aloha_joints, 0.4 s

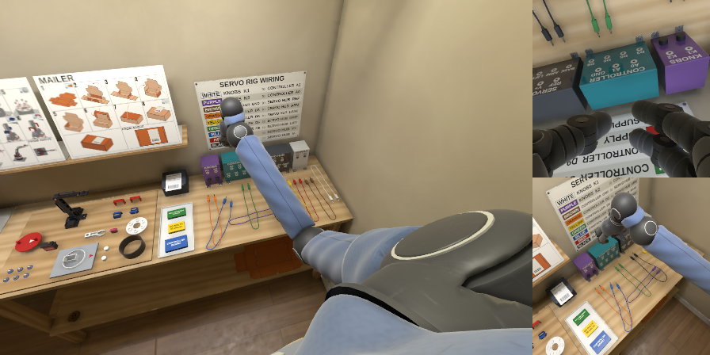R joints 27 15 -4 101 14 -101 -66, 905 -406 313, 44 -21 -87, 58 81 10, 17, tips 0 -21 176, 15 19 178, -15 19 178. Torso joints 925. Base. Head -34 45. Camera 125 -51 943, 59 -39 -71, -55 -83 0
[0.476, 0.258, -0.068, 1.761, 0.247, -1.768, -1.155, 0.11, 0.000, -0.021, 0.176, 0.015, 0.019, 0.178, -0.015, 0.019, 0.178, 0.925, 0.000, 0.000, 0.000, -0.586, 0.784]

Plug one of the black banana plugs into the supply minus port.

[0.506, 0.238, 0.080, 1.581, 0.145, -1.813, -1.343, 0.11, 0.000, -0.021, 0.176, 0.015, 0.019, 0.178, -0.015, 0.019, 0.178, 0.925, 0.000, 0.000, 0.000, -0.584, 0.784]
